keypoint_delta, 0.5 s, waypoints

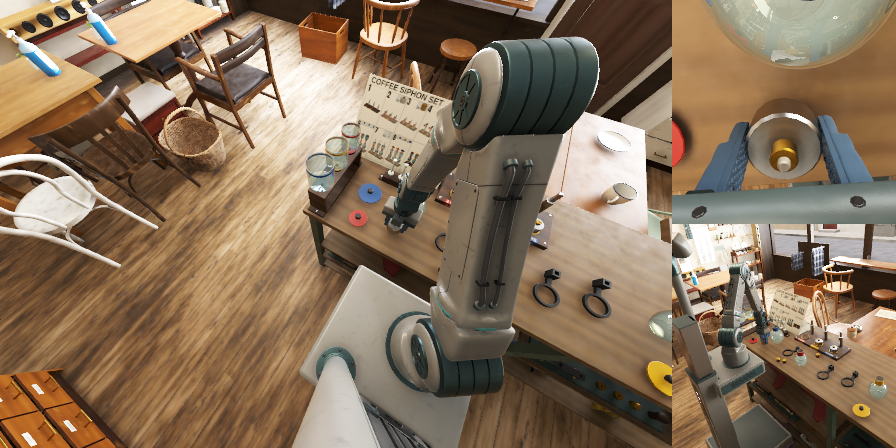R 207 704 350, 1 100 1, 86 0 -51, 50. Base. Camera 1521, 0 89 45, 100 0 0

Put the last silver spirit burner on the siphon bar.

R583429499508500495491500506 B500500500
